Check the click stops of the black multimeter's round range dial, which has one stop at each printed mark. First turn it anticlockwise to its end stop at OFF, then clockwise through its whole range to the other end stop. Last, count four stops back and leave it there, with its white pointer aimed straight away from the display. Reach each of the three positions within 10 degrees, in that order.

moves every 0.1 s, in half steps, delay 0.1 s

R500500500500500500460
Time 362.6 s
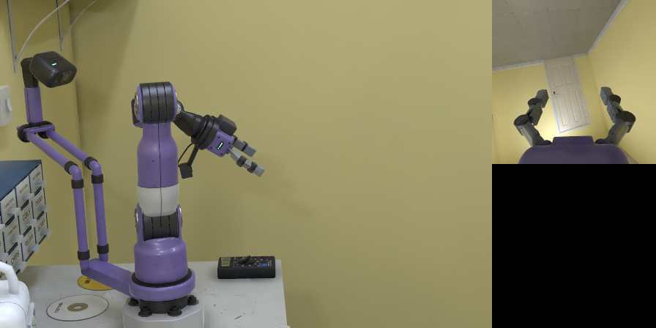C515 R501598628579557524484481597082

R502508504508504507460
R502518508521512519460
R501532515535522534500
R500544522548530547460
R496554527555536560460
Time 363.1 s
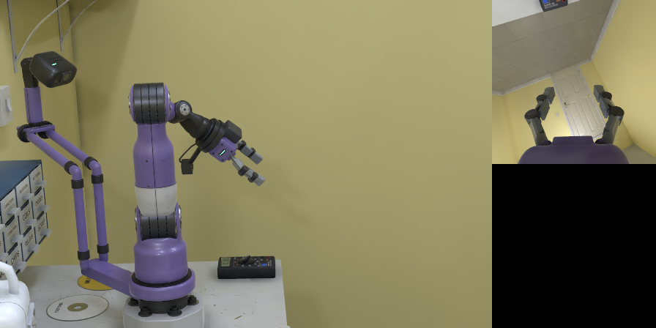C515 R501603631570566527501461592055

R489564532556538568475
R481572534552542572500
R473578531540550576500
R472574525523562573500
R479564517504574570500
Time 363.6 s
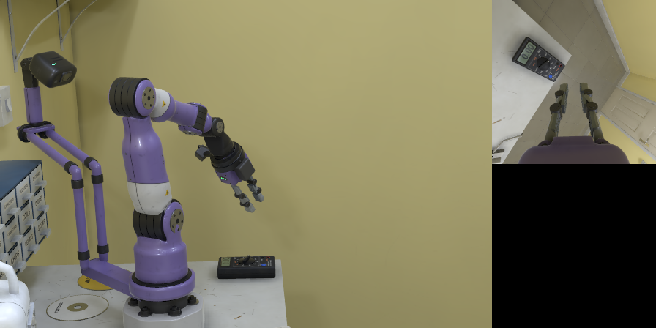C515 R497623639535586538568449553020

R487556506489582564500
R493550499478588554500
R494548496474584542500
R493548495474572529500
R495544494480550519500
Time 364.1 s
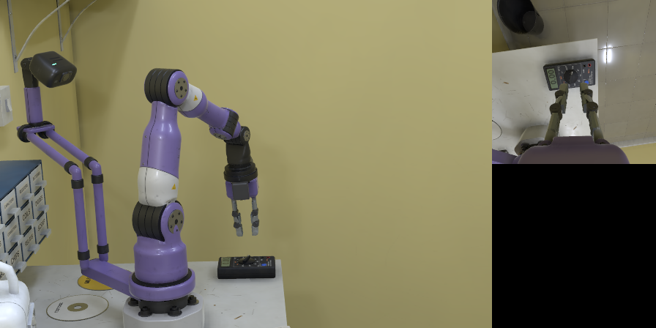C515 R494636641508599511599493491020

R497538495489526510500
R499526498496510502500
R500514500
R500506500
hold
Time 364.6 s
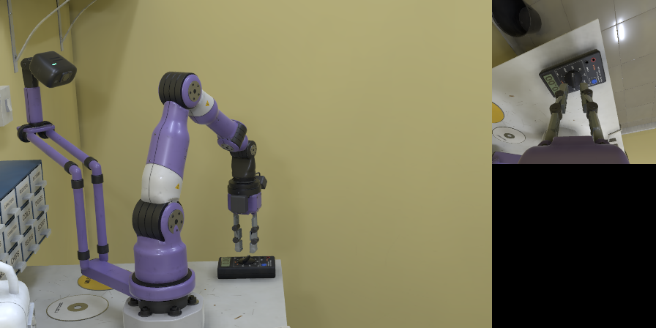C515 R494645640500600500594500467020

R500500500
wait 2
R501506502
R500514504
R500518504
R500520504500500500480
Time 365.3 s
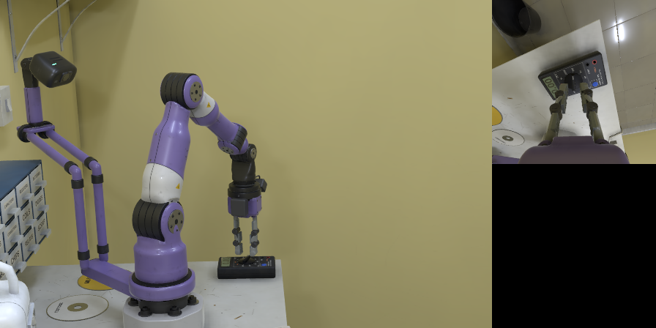C515 R494647640500600500594500467020

R499518503
R500512500
R500506500
R500506500500498500500
R500506500500490500500
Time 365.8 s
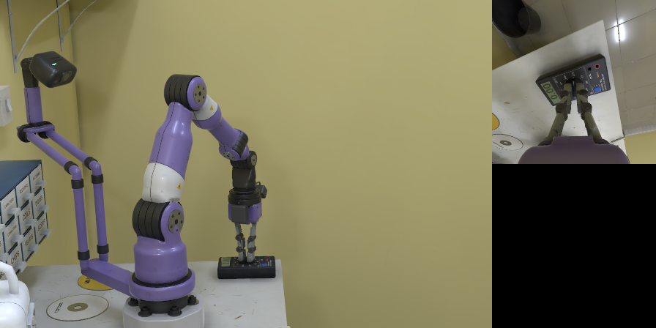C515 R494651641500600500594500467006

R500506500500480500500
R500506500500462500500
R500506500500440500500
R500506500500418500500
R500506500500402500500
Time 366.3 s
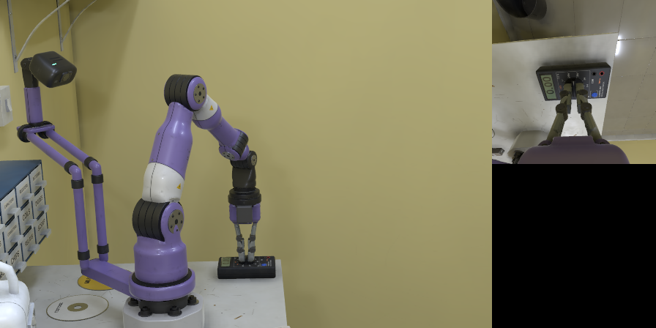C515 R494651641500600500600500504006

R500506500500394500500
R500506500500392500500
R500506500500394500500
R500506500500396500500
R500506500500410500500
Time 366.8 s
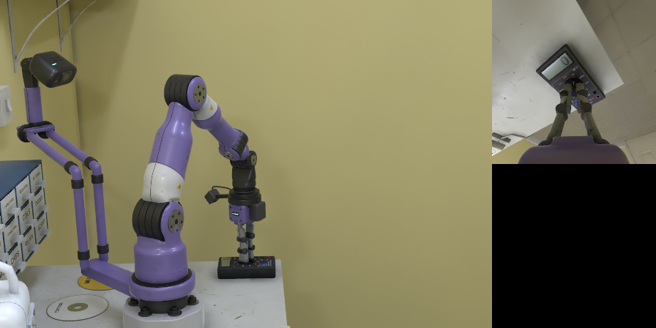C515 R494651641500600500551500586006

R500506500501428502500
R500506500501450502500
R500506500500470500500
R500506500500486500500
hold
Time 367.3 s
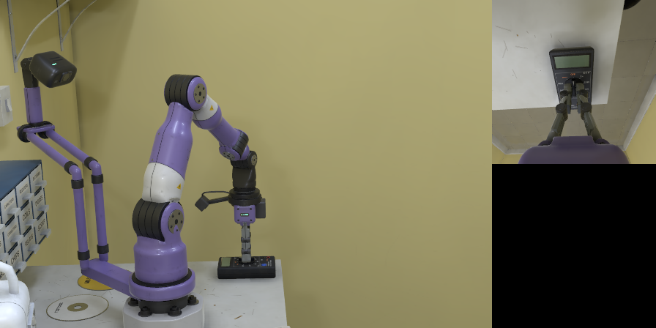C515 R494651641500600500503500600006

R500506500500498500500
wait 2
R500506500500512500500
R500506500500532500500
R500506500500556500500
R500506500500580500500
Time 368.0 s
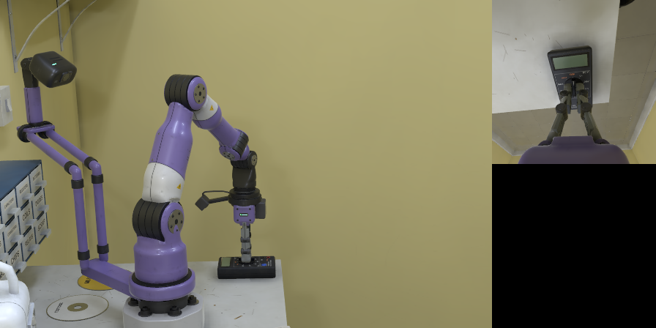C515 R494651641500600500509500600006

R500506500500596500500
R500506500500602500500
R500506500500604500500
R500506500498606501500
R500506500498606501500
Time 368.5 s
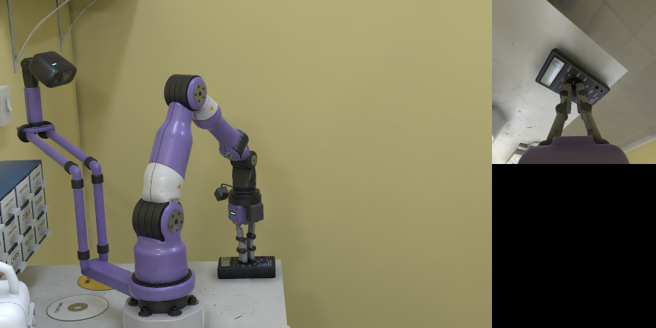C515 R494651641500600500585500553006

R500506500499606498500
R500506500499606498500
R500506500500604500500
R500506500500604500500
R500506500500606500500
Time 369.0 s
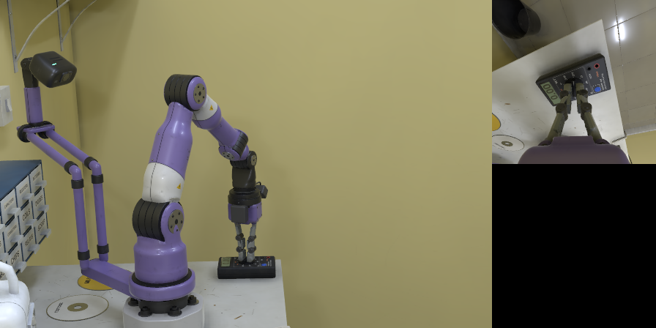C515 R494651641500600500590500457006

R500506500500606500500
R500506500500606500500
R500506500500606500500
R500506500500604500500
R500506500500604500500
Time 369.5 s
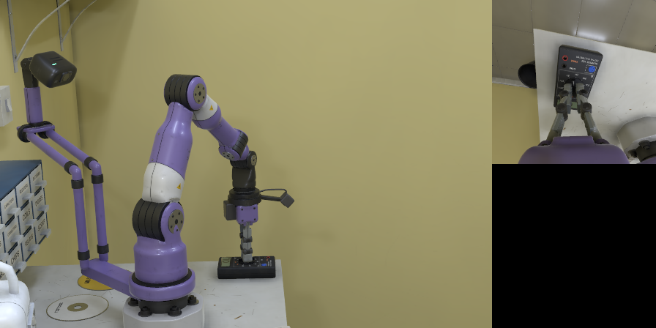C515 R494651641500600500522500402006

R500506500500606500500
R500506500500606500500
R500506500500606500500
R500506500500606500500
R500506500500606500500
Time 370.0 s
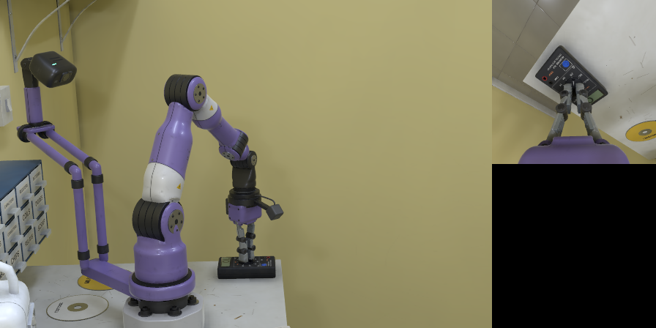C515 R494651641500600500423500436006

R500506500500600500500
R500506500500592500500
R500504500500576500500
R500500500500554500510
R500500500500532500507
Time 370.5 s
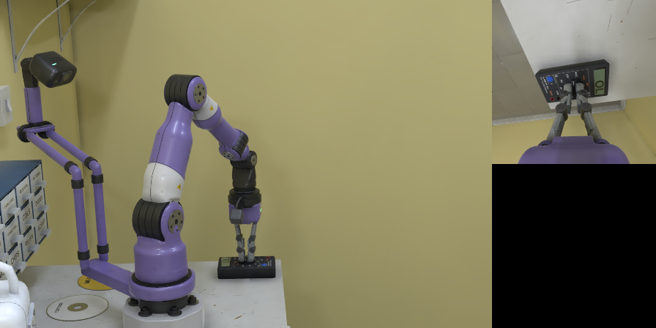C515 R494651641500600500402500519006

R500500500500514500500
hold
hold
hold
R500500500500500500508
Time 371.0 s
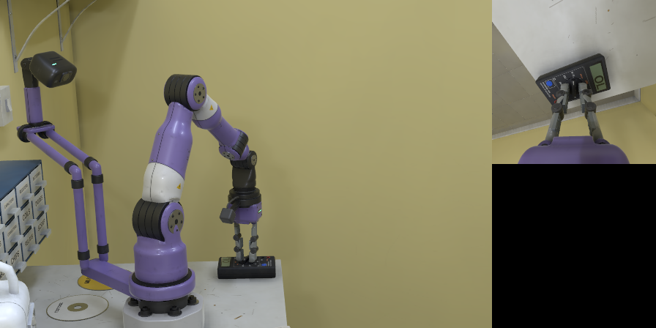C515 R494651641500600500406500534014

R500494500500496500500
R500484500500490500500
R500484500500462500500
R500492500500422500500
R500498500500398500500
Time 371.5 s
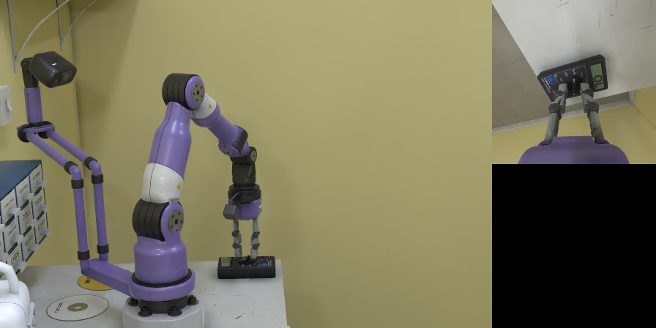C515 R494648641500600500402500520022

R500500500500392500500
R500500500500392500500
R500500500500392500500
R500500500500392500500
R500500500500392500500
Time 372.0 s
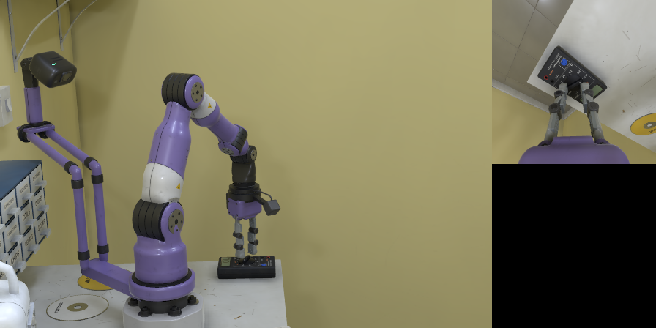C515 R494648641500600500431500428022

R500500500500392500500
R500500500500392500500
R500500500500392500500
R500500500500392500500
R500500500500392500500
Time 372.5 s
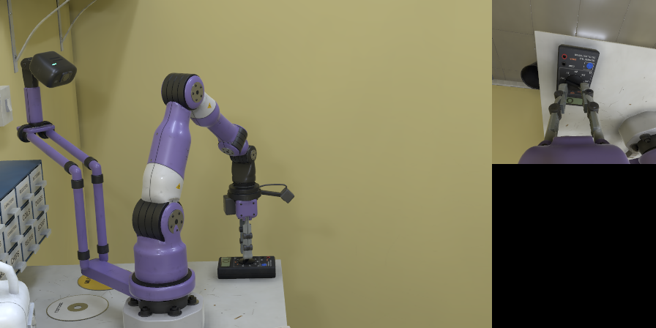C515 R494648641500600500528500404022

R500500500500392500500
R500506500500410500500
R500514500500440500478
R500516500498466501500
R500510500500482500500
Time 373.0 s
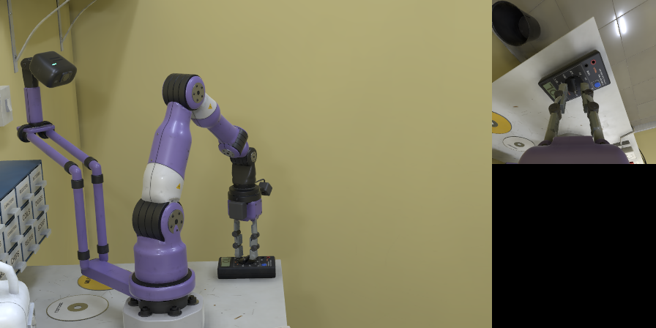C515 R494650641500600500591500459022

R500506500
R500506500500502500500
R500506500498510501500
R500506500500518500500
R500506500500536500500
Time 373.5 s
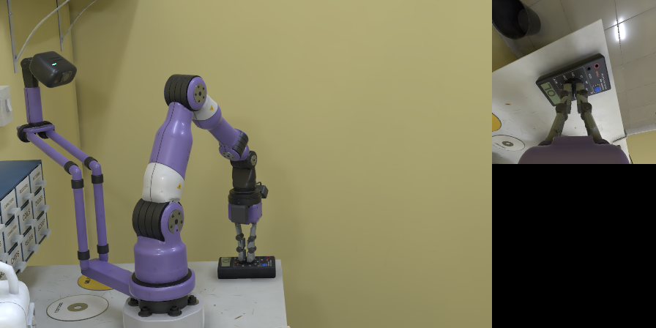C515 R494651641500600500593500464006

R500506500500558500500
R500506500500564500500
R500506500500560500500
R500506500500546500500
R500506500500528500500
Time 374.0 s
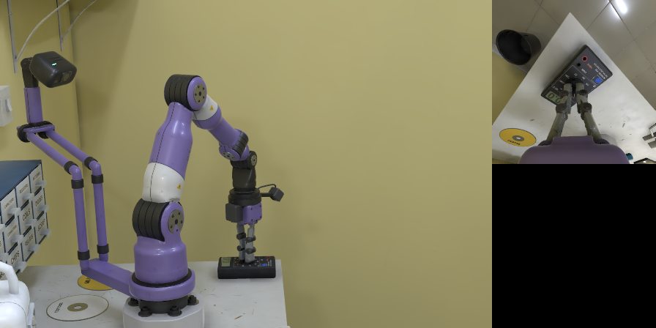C515 R494651641500600500567500425006

R500506500500514500500
hold
hold
R500506500500482500500
R500506500500458500500
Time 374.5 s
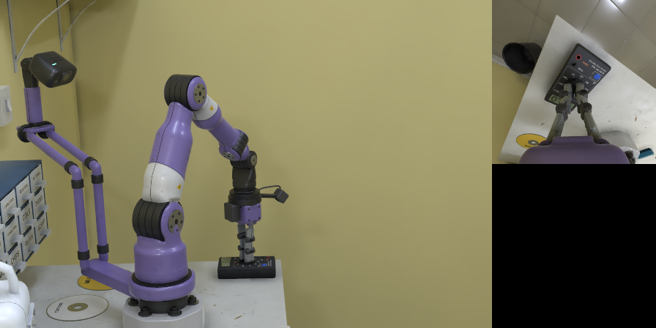C515 R494651641500600500557500418006

R500506500500432500500
R500506500500412500500
R500506500500402500500
R500506500500398500500
R500506500500396500500
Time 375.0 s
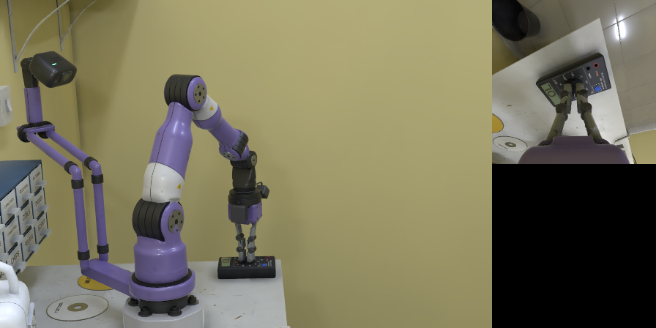C515 R494651641500600500596500472006

R500506500500396500500
R500506500500396500500
R500506500500396500500
R500506500500396500500
R500506500500398500500
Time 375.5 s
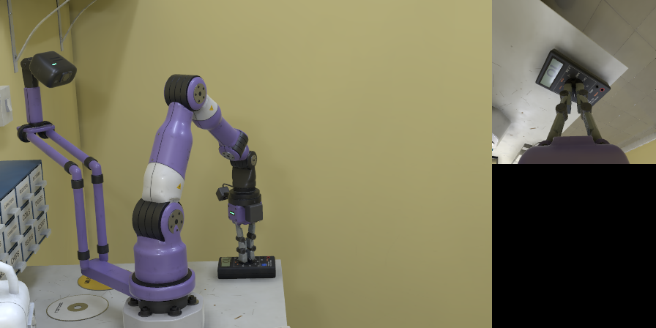C515 R494651641500600500576500565006

R500506500500408500500
R500504500500422500500
R500502500500446500500
R500500500500470500500
R500500500500486500500
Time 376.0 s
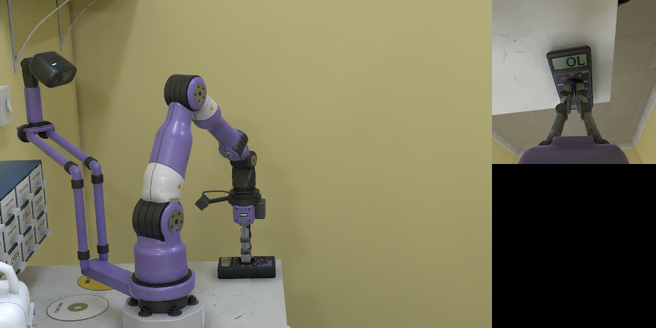C515 R494651641500600500509500600006

hold
hold
R500500500500500500510
R500500500500500500507
hold
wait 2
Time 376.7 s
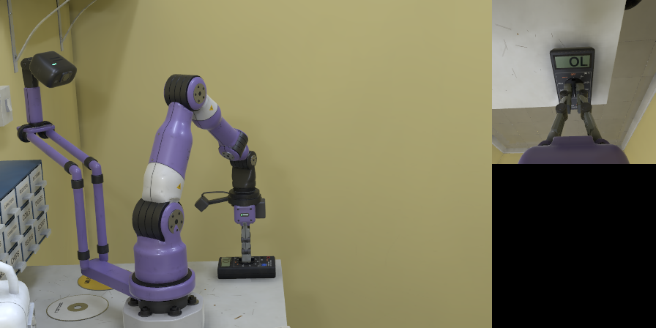C515 R494651641500600500502500600006

hold
R500498500500500500537
R501486502
R502472504502500499500
R501452502505500497500
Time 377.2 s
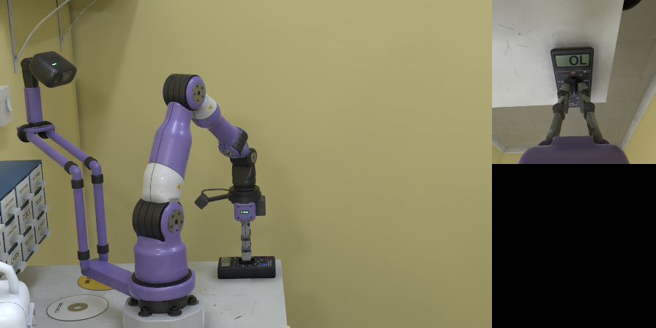C515 R494649641500600500502500600013

R499434498511500495500
R496420493522500487500
R493414486530500480500
R487426479536500478500
R485442479539500476500
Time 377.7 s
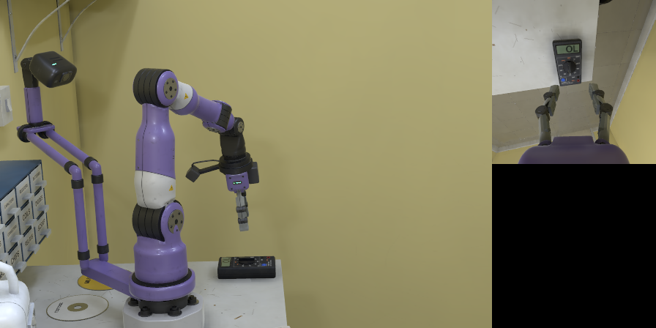C515 R492628639513597520501480598050

R488460481536500478500
R490474485529500481500
R492484488521500487500
R496492491514500493500
R498498496507500496500
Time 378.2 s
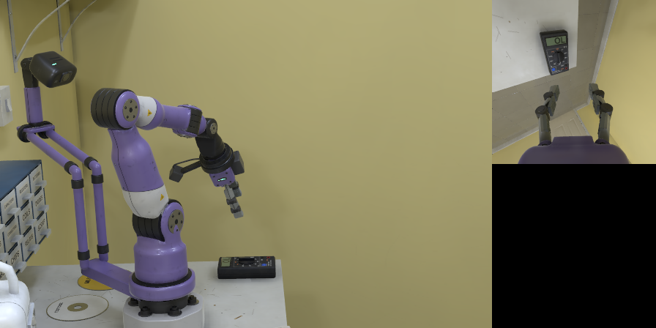C515 R489620634529584546495454588050

hold
R500500500
hold
hold
hold
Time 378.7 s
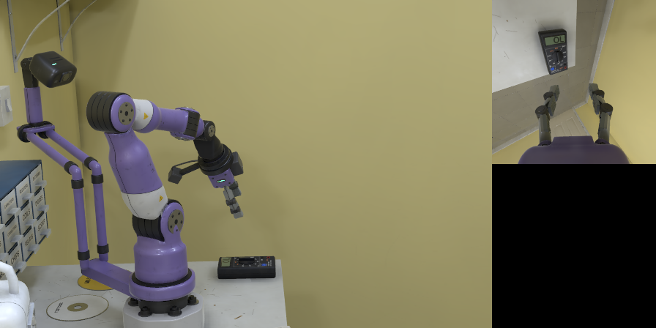C515 R489619634530583547494452588050

hold
hold
hold
hold
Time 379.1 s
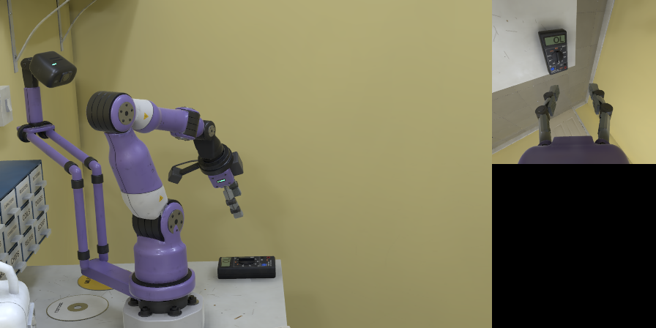C515 R489619634530583547494452588050

hold
hold
hold
hold
hold
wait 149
done
